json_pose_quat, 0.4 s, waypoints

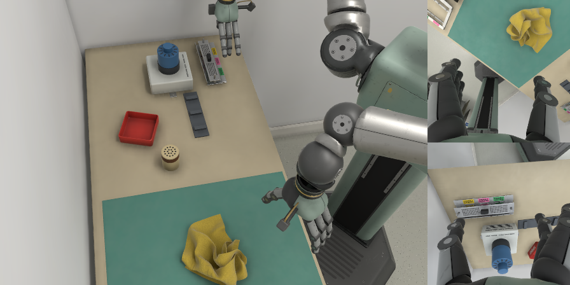R 29 -670 163, 3 4 -100, 58 82 5, 126, tips 0 -74 145, 23 103 129, 0 75 147, -23 103 129. L 479 -80 274, 0 0 -100, 0 -100 0, 126, tips 0 76 145, 23 -74 147, 0 -74 147, -23 -74 147. Base. Camera 909 22 1101, -45 -36 -81, -67 74 4
{"right": {"position": [0.029, -0.670, 0.163], "rotation": [0.009, 0.303, 0.953, 0.023], "gripper": 0.126, "thumb": [0.000, -0.074, 0.145], "index": [0.023, 0.103, 0.129], "middle": [0.000, 0.075, 0.147], "ring": [-0.023, 0.103, 0.129]}, "left": {"position": [0.479, -0.080, 0.274], "rotation": [0.001, -1.000, 0.000, 0.001], "gripper": 0.126, "thumb": [0.000, 0.076, 0.145], "index": [0.023, -0.074, 0.147], "middle": [0.000, -0.074, 0.147], "ring": [-0.023, -0.074, 0.147]}, "base": [0.000, 0.000, 0.000]}

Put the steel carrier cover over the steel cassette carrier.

{"right": {"position": [0.028, -0.671, 0.162], "thumb": [0.000, -0.075, 0.145], "middle": [0.000, 0.074, 0.146]}, "left": {"rotation": [0.002, -1.000, 0.000, 0.001]}}
